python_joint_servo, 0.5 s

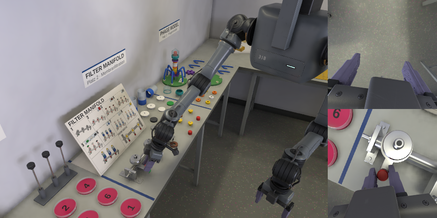R joints 37 8 -29 55 -14 -72 70, 670 -209 62, 32 -22 -92, -55 -83 0, 28. L joints 1 1 2 100 6 -101 -8, 438 275 62, 0 0 -100, 0 -100 0, 94. Torso joints 525. Base. Camera 1116 437 904, -54 -63 -56, -76 65 0
right.servo_j([0.652, 0.144, -0.510, 0.953, -0.252, -1.253, 1.225])
right.gripper.move(0.028)
left.servo_j([0.021, 0.020, 0.037, 1.748, 0.098, -1.770, -0.134])
left.gripper.move(0.094)
torso.move(0.525)
base.move(0.000, 0.000, 0.000)

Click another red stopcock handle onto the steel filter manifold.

right.servo_j([0.642, 0.147, -0.492, 0.988, -0.262, -1.281, 1.226])
right.gripper.move(0.034)
